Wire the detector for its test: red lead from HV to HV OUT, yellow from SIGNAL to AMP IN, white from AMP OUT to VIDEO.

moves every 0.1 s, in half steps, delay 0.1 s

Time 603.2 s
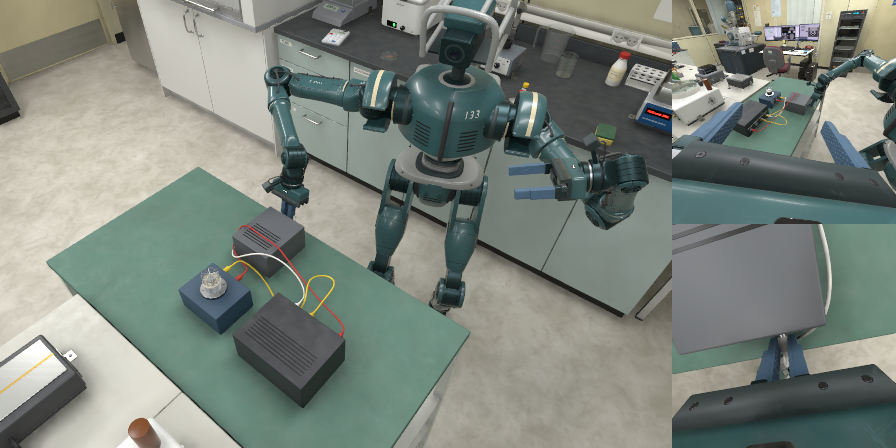C546 R459763510484597480423500563012e454689591 L591663439404524516522526594110e672709467

hold
hold
R500500500
R500500498500500500515
hold
hold
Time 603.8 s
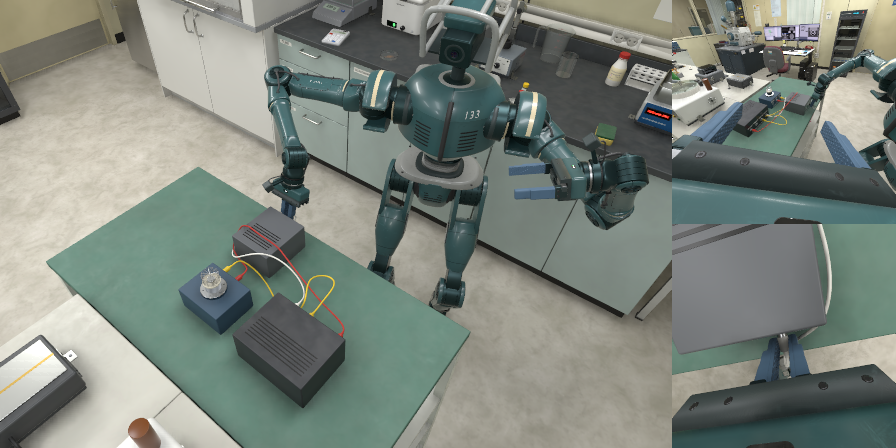C546 R460763510484597480423500563019e454689592 L591663439404524516522526594110e672709467

R498500500
hold
hold
R500492502
R502480504
R504462504
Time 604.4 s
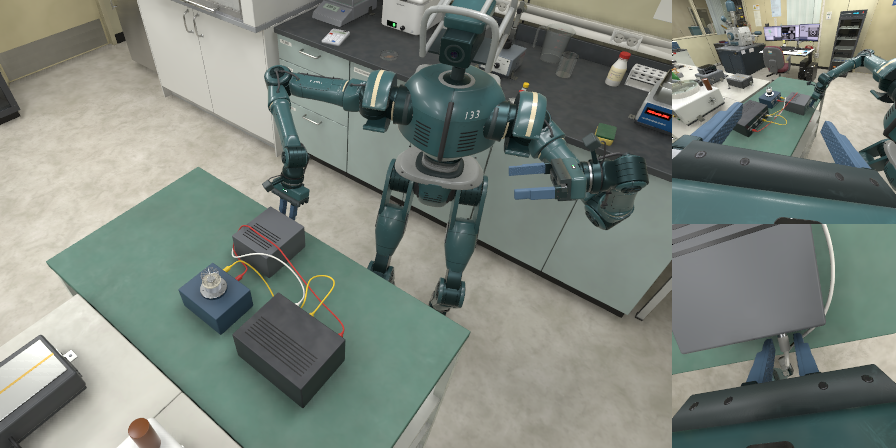C546 R459762510484597480423500563027e454689592 L591663439404524516522526594110e672709467

R505444507500500500540
R507426509502500502540
R509416511502500504537e503504512
R511410511502500504500
R511410511504500504500
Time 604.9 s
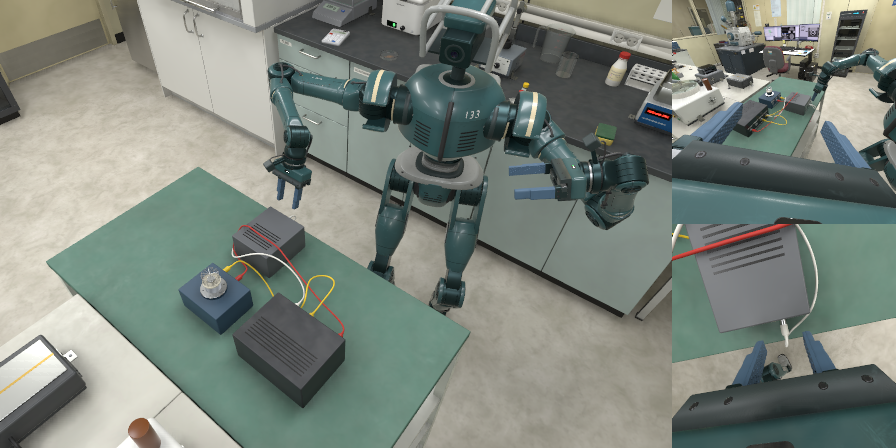C546 R461743512482596480423499563056e456688596 L591663439404524516522526594110e672709467

R509422511504500504500
R507434507504500504500
R506456505
R504474502500500502500
R500488502
